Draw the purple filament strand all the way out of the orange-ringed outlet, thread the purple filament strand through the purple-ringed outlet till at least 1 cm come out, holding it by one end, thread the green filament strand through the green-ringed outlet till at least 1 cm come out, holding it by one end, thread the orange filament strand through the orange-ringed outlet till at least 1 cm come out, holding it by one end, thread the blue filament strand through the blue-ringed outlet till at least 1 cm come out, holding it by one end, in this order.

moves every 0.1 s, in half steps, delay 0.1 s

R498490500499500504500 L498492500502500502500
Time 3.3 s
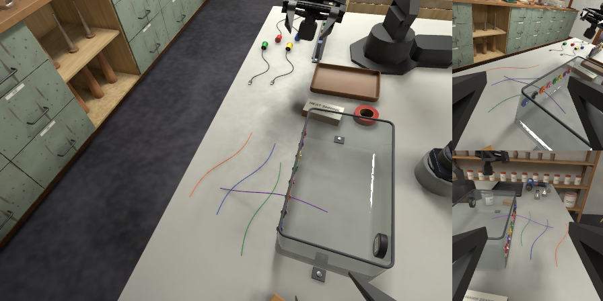C552 R540586403467520408406487531066 L522585272470521593593486533066

R496492497504496511500 L493496503496506510500
R493496493512488524500 L486498510487514520500
R490500488522478542500 L479502517476526535500
R488502484527470557500 L474504524470534548500
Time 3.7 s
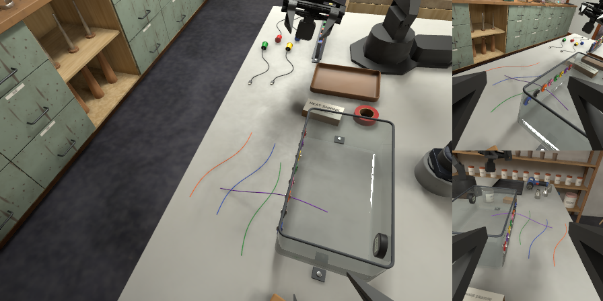C552 R540586402469522408406476526066 L521586273474524594596495528066

R489502482533464570500 L471506530466544559500
R489502482536458579500 L470508536465552567496
R487504482539454585500 L469512542464560573500
R484508483538450589500 L466514545465564577493
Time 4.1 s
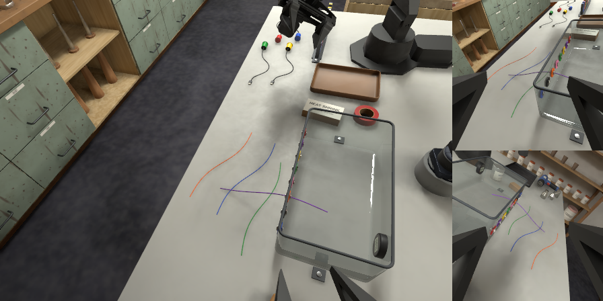C552 R539588400478531407422438498066 L518588278489536593595532498062

R484510483538448591500 L466516545469566578500
R484510483536446591500 L466518545473570579497
R484508483536444591500 L468518546477572579500
R485506481534442591500 L470520548479574578496
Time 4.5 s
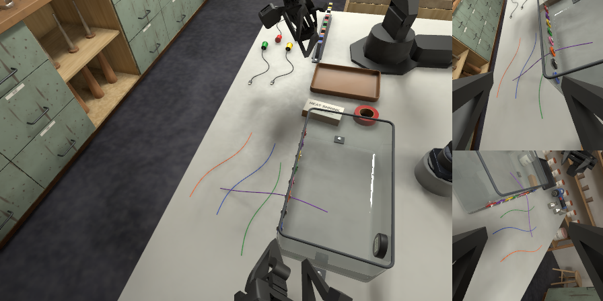C552 R537591398487541409460414467066 L514592284504548588569562463055

R484506483532438590500 L472520548484576576500
R486506484530436590500 L474520548486580575497
R486506484528434588500 L474520548488582573500
R485506481526434587500 L474520550490584573496
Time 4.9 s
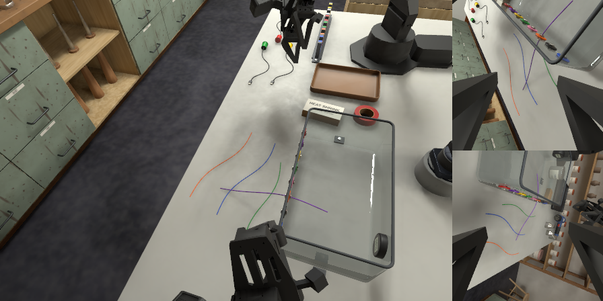C552 R536594396495552415520417448066 L510596291517561577516576437048

R485506481524432587500 L475520553492586572500
R485506481523430585500 L473520552493588570497
R485506481523430583500 L473520552495590568500
R485506479522432578500 L471520552496590564497
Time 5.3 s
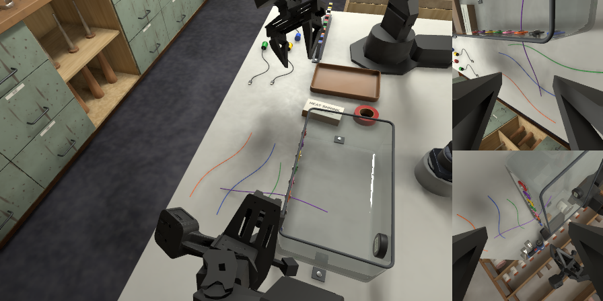C552 R534597393500564423578452460066 L506602300526574562449565443041

R487504480519436572500 L471520552498592562500
R487502482516442563500 L471520554498594562496
R488498486514450553500 L471520554498596561500
R488496488511460542500 L471518554499596559497
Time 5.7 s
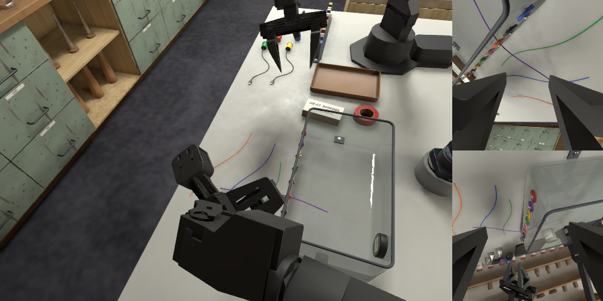C552 R533599390501572431599488488066 L502607307527585546410539482034

R489492490507472530500 L471518552499598555500
L472518550499598555500
R493490495500494510500 L471520552498600552500
L469518554498600550500
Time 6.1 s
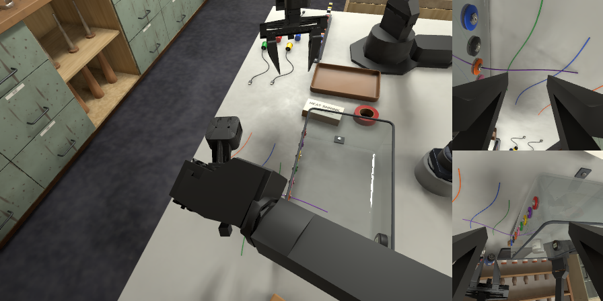C552 R533600390501575434600499500066 L498612315523593531407511535031

L471518554496602548500
L471516552495602546500
L472516550493604543500
L472518548491604541500
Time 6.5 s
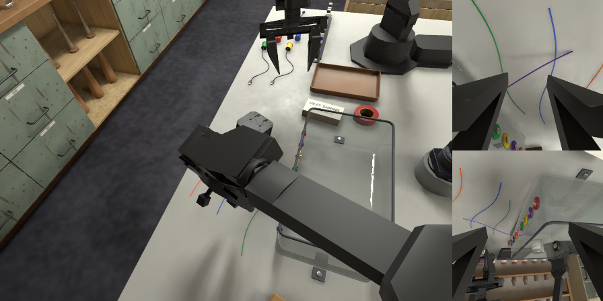C552 R533600390500575434600499500066 L495617321514597518436495577031

L474518546492602539500
L474520546490598537500
L477520541491590533500
L482524536491580529500
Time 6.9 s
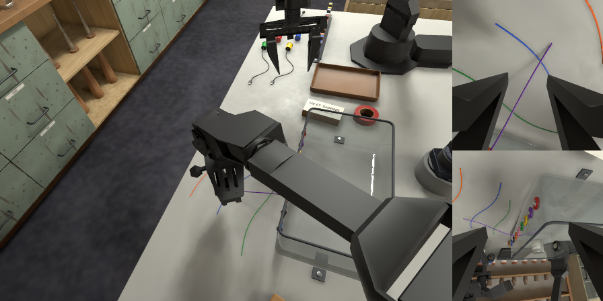C552 R533600390500575434600499500066 L491623328501600506497494600031

L488526522492568523500
L494532511493554519500
L497526504494536513500
L500518500497520508500
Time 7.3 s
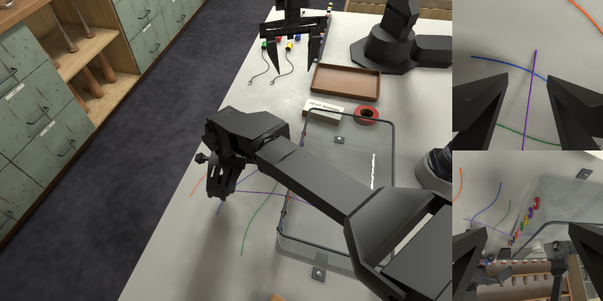C552 R533600390500575434600499500066 L490629330492600502531500595031

L500504500
hold
L500492502502502502484
L501484508503500505500
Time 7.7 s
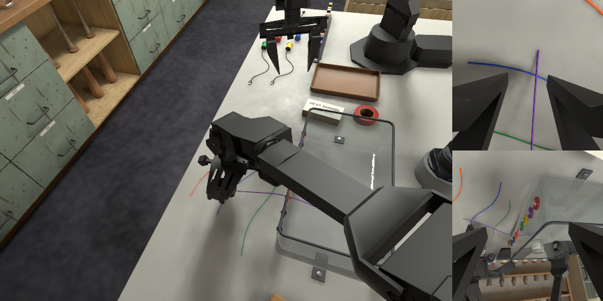C552 R533600390500575434600499500066 L490631330491600502534502594031

L505474517509498508479
L509488520
L510514516508500503500
L506524511504500503500
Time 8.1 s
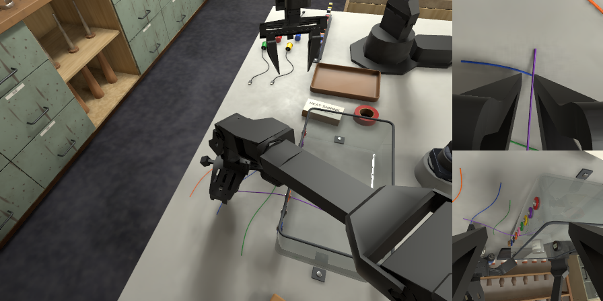C552 R533600390500575434600499500066 L492633331490599503533501594009

L503528507
L501524504
L501510504
hold
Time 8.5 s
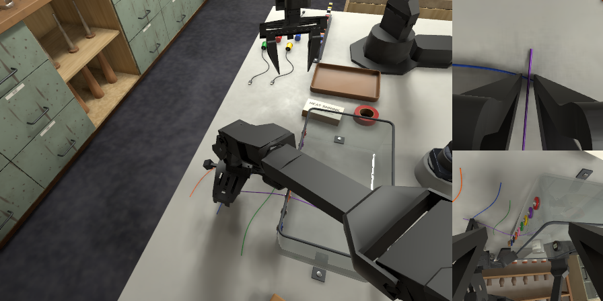C552 R533600390500575434600499500066 L492636332489599504533500595009

hold
L499482508504502503500
L496464512506502503497
L494460513507502505500
L494458513
L494460513507500505500
hold
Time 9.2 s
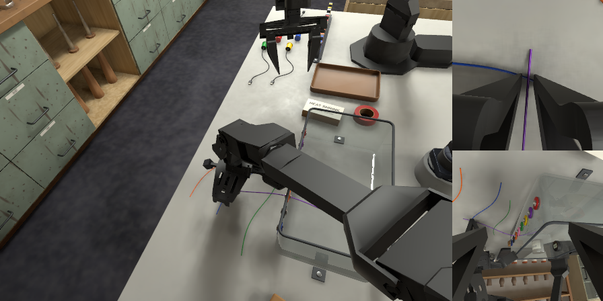C552 R533600390500575434600499500066 L492636332489599503533500594009

hold
L494460513507500505497
hold
hold
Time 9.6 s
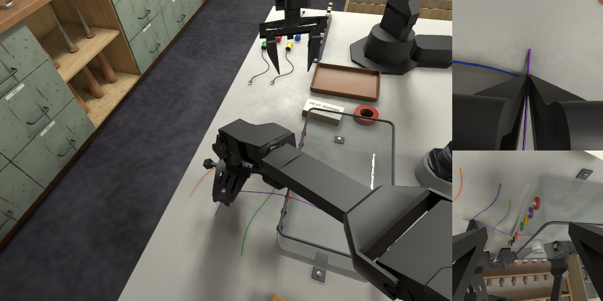C552 R533600390500575434600499500066 L492636332489599503533500594000

hold
hold
L492446513509500506500
L492432513
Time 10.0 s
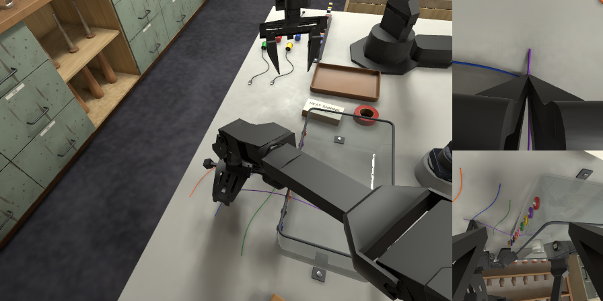C552 R533600390500575434600499500066 L492636332490599503533500594000

L490418511
L487412506
L488418498507500505500
L489428490
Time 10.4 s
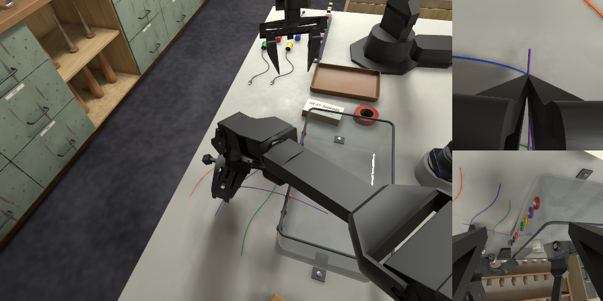C552 R533600390500575434600499500066 L492631331490599503534500594000

L489440492
hold
L494458499506500503500
hold
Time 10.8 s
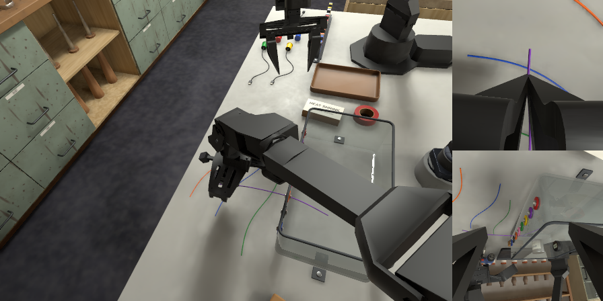C552 R533600390500575434600499500066 L491627330489599504533500594000

hold
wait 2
L488458510508494503500
L480454513508490501500
L467440517508480499500
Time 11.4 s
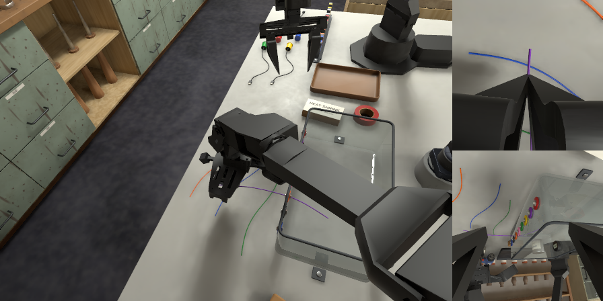C552 R533600390500575434600499500066 L491627330491600503533500595000

L453436517509472495500
L431438513510456489500
L414438504512444486500
L406434483513432480500
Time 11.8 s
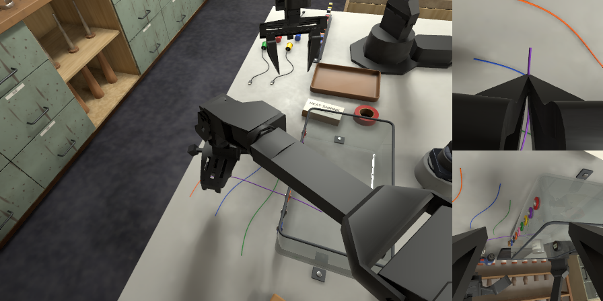C552 R533600390500575434600500500066 L485619332494600505516496599000

L407430459512424476500
L421426437512420474500
L440420421510418473500
L465406413508416473500
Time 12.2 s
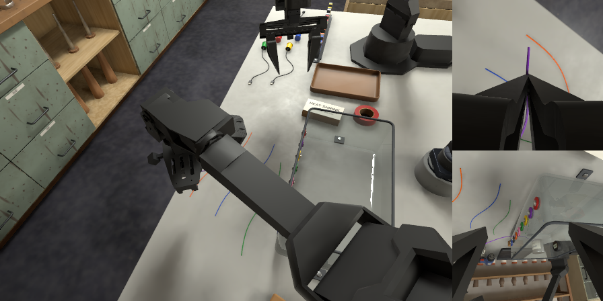C552 R533600390500575434600500500066 L471611326505599510472492596000

L488392413509414471500
L505376420507412471500
L518364428507414471500
L528376440503420470500
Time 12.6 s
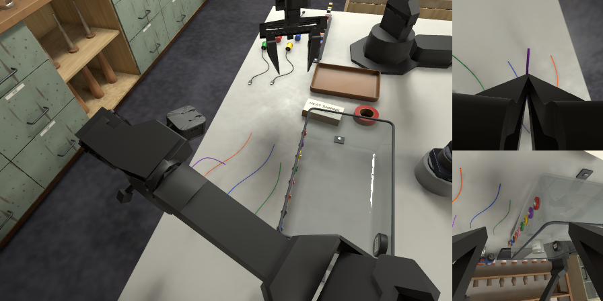C552 R533600390500575434600500500066 L468603313516598515433500574000

L534392451501428472500
L537404461500440476500
L535416469501454480500
L528432478502472488500
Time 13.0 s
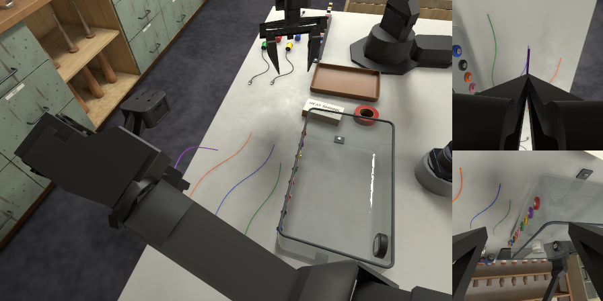C552 R533600390500575434600500500066 L472590305526594521409517537000

hold
hold
hold
hold
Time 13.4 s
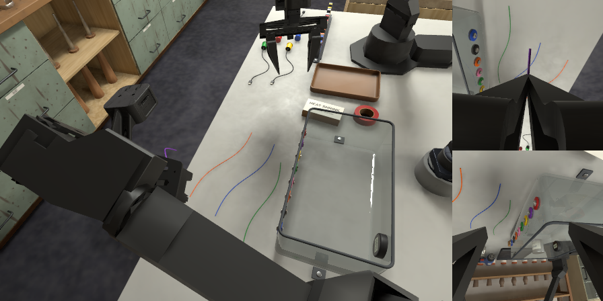C552 R533600390500575434600500500066 L474586302530592524406524525000

hold
hold
hold
hold
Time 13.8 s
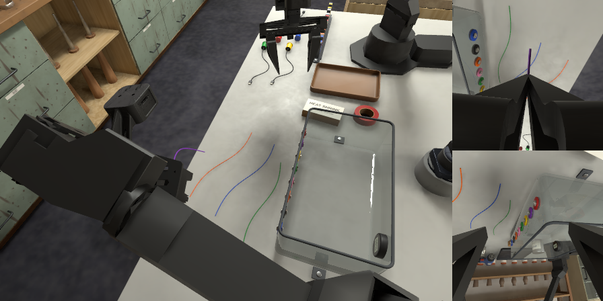C552 R533600390500575434600500500066 L474586302530592524406524525000

hold
L503484519504494503500
L501504541504490501500
L508522566505486497500
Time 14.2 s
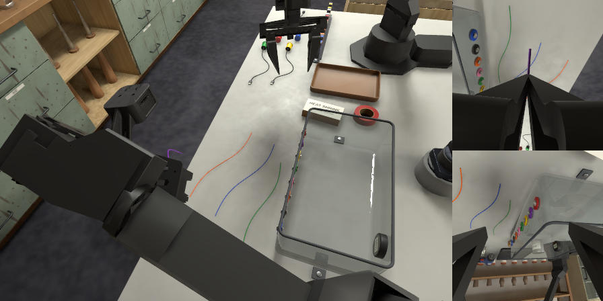C552 R533600390500575434600500500066 L474586302531592524406525525000

L516542586503484492500
L530548602502478488500
L542554614500470486500
L554560626499464482500
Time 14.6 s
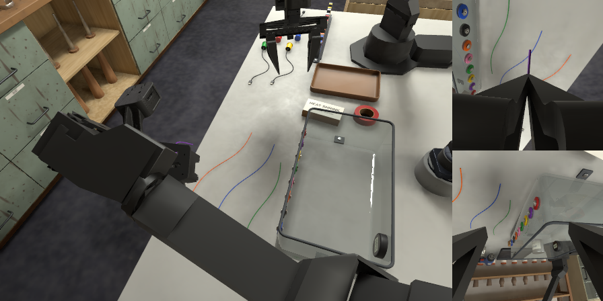C552 R533600390500575434600500500066 L477594315533590527406531512000

L565568634498460475500
L580578633493456468500
L589582628488450462500
L598576623483442457500
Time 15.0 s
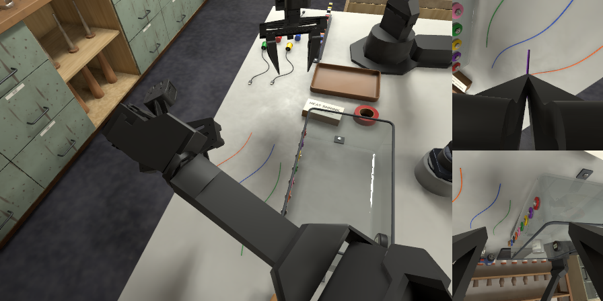C552 R533600390500575434600500500066 L487607335539587532411544487000

L602568618479436452500
L606554608476432449500
L604538596474432447500
L597512577475438451500
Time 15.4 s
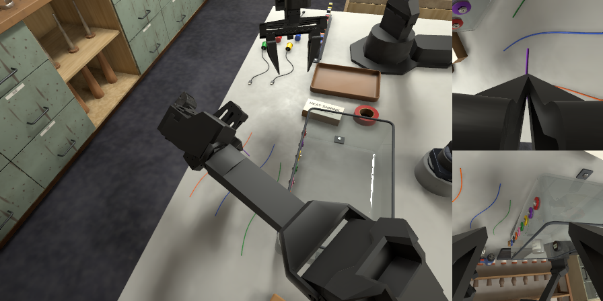C552 R533600390500575434600500500066 L501618351548581535434559454000

L588490559480446458500
L573482534487460469500
L560474518493474483500
L541456507
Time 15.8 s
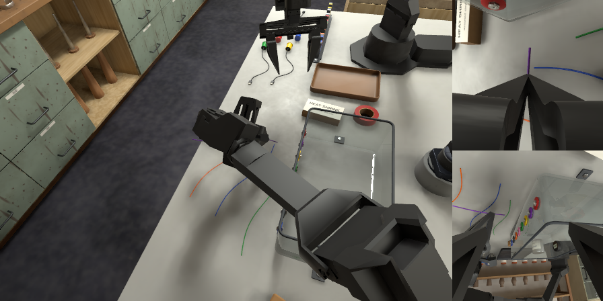C552 R533600390500575434600500500066 L516625360556573539470562427000

L528452504
L518452503
L512452504
L507452507510500504500
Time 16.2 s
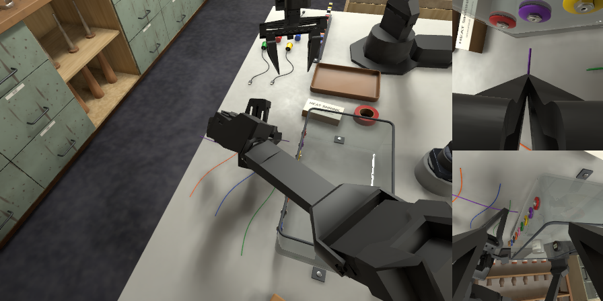C552 R533600390500575434600500500066 L522626360556572540476560424000

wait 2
L501454508
hold
L505456509
L511454510
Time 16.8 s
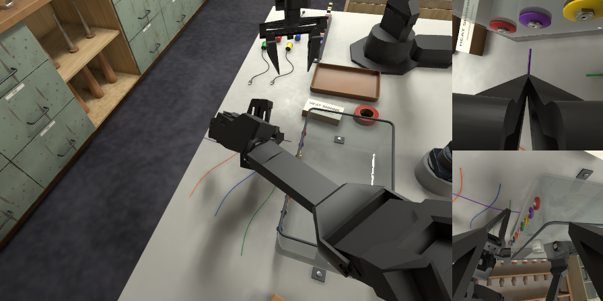C552 R533600390500575434600500500066 L523626360557572540477560424000

L515454510
L515454510
L511454510
hold
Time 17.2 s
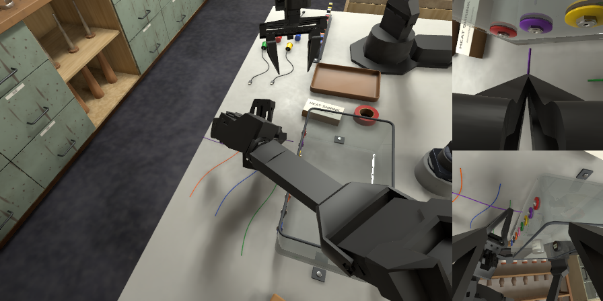C552 R533600390500575434600500500066 L525626360557572540477560424000

hold
hold
L503456507
L506456503
L506456501
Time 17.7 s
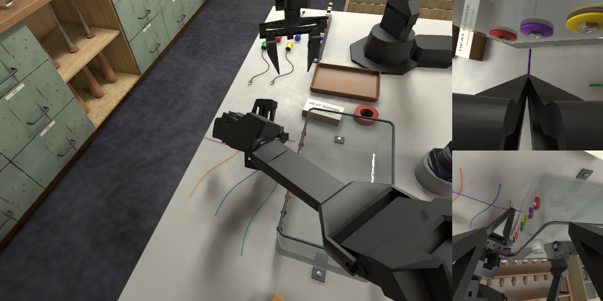C552 R533600390500575434600500500066 L525626359557572540477560424000

L506454501
L503454505
hold
hold
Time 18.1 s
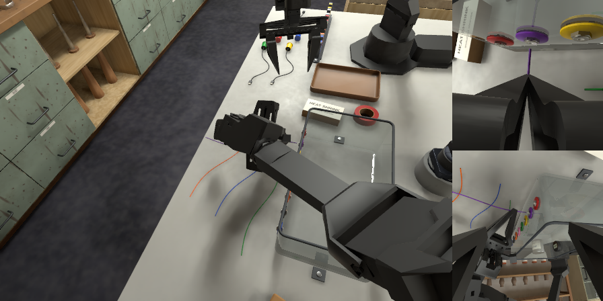C552 R533600390500575434600500500066 L526626358557572540477560424000

L503456509
L505456507
L509456506
L511454506
hold
L507454507
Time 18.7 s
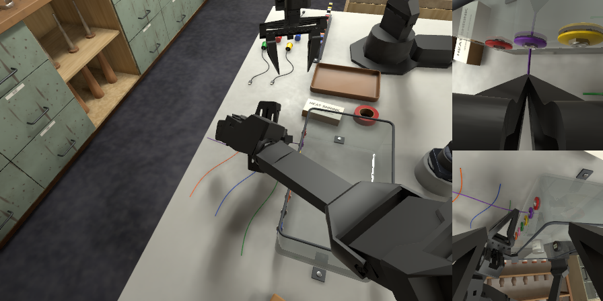C552 R533600390500575434600500500066 L527626358557572540477560424000

hold
hold
L505456509
L509456506
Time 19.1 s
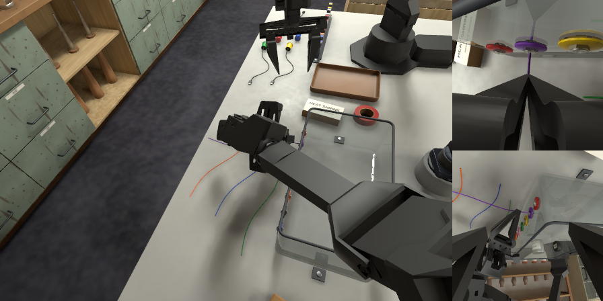C552 R533600390500575434600500500066 L528626358557572540477560424000

L513456504
L517456505
L515456505
L513456506
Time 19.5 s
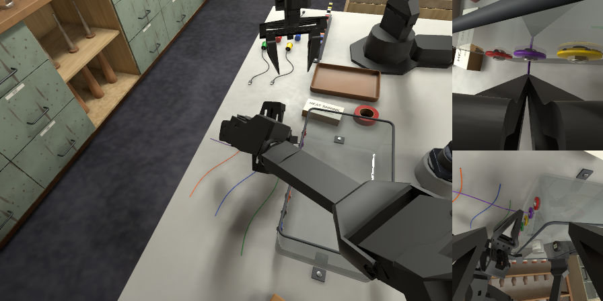C552 R533600390500575434600500500066 L530626357557572540477560424000

L509456506
L505458507510500504521
hold
L501458508
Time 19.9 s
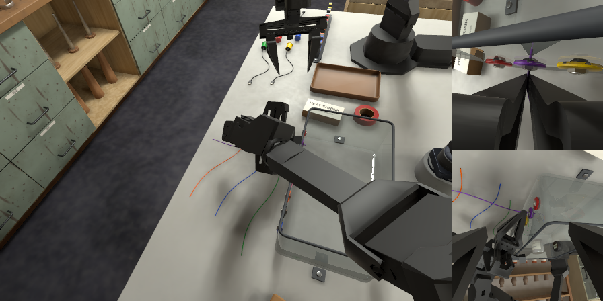C552 R533600390500575434600500500066 L531626357557572540477561424010

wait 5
L498460510
L492470511506500503500
L484480512504500503500
L475484514
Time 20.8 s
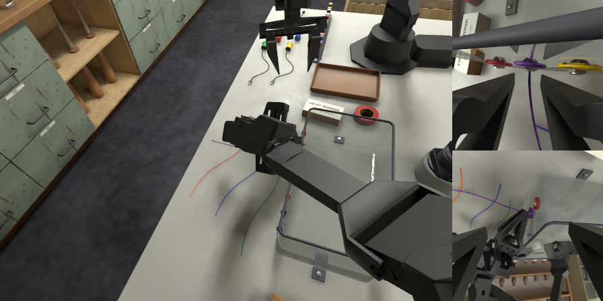C552 R533600390500575434600500500066 L531625357557572540477561424021

L470494511
L466496511
L468494511
L476490510
